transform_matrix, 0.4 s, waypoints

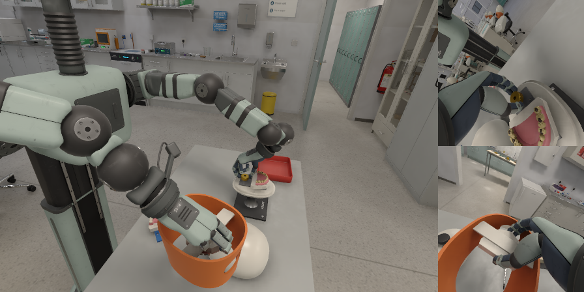R 543 -164 1101, 9 42 -90, 98 -20 0, 54, tips 13 6 105, 20 74 105, 4 72 105, -8 37 47. L 503 220 978, 0 -2 -100, 98 20 0, 23, tips 12 -23 104, 20 -57 105, 6 -60 105, -8 -36 47. Base. Camera 665 -438 1448, -33 82 -47, 92 40 4
right matrix: 0.178 0.980 0.085 0.543 0.887 -0.197 0.417 -0.164 0.425 0.002 -0.905 1.101; gripper: 0.054; thumb: 0.013 0.006 0.105; index: 0.020 0.074 0.105; middle: 0.004 0.072 0.105; ring: -0.008 0.037 0.047
left matrix: -0.204 0.979 0.002 0.503 0.979 0.204 -0.016 0.220 -0.016 -0.001 -1.000 0.978; gripper: 0.023; thumb: 0.012 -0.023 0.104; index: 0.020 -0.057 0.105; middle: 0.006 -0.060 0.105; ring: -0.008 -0.036 0.047
base: 0.000 0.000 0.000

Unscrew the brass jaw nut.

right matrix: 0.171 0.982 0.081 0.543 0.889 -0.189 0.417 -0.164 0.425 0.001 -0.905 1.101; gripper: 0.040; thumb: 0.015 0.034 0.100; index: 0.018 0.059 0.104; middle: 0.005 0.058 0.102
left matrix: -0.192 0.981 0.005 0.501 0.981 0.192 -0.019 0.220 -0.020 0.001 -1.000 0.985; gripper: 0.035; thumb: 0.012 -0.017 0.104; index: 0.020 -0.062 0.105; middle: 0.006 -0.065 0.105; ring: -0.008 -0.035 0.049
